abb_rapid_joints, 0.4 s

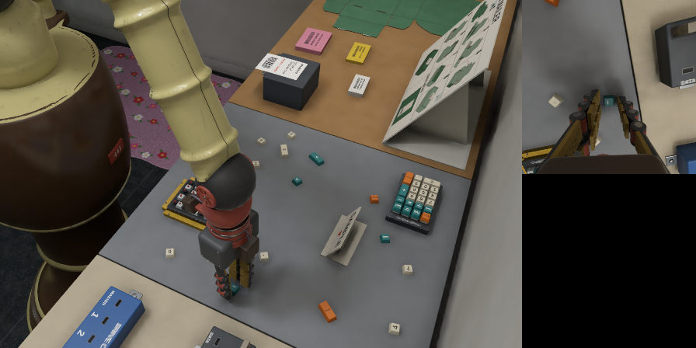R joints 24 31 38 85 0 27 -3, 547 -229 26, -1 0 -100, -36 -93 0, 27. Torso joints 290. Base. Camera 708 -622 779, -18 65 -74, 96 27 0
MoveAbsJ [23.9,30.9,37.5,84.8,-0.3,26.9,-2.7], vmax, fine, tool0;
g_MoveTo 27.4;
Set_torso [290.4];
Set_base [0.0,0.0,0.0];

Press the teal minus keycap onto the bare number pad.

MoveAbsJ [24.0,31.0,37.5,84.7,-0.3,27.0,-2.8], vmax, fine, tool0;
g_MoveTo 10.4;
Set_base [-0.1,-0.2,0.0];
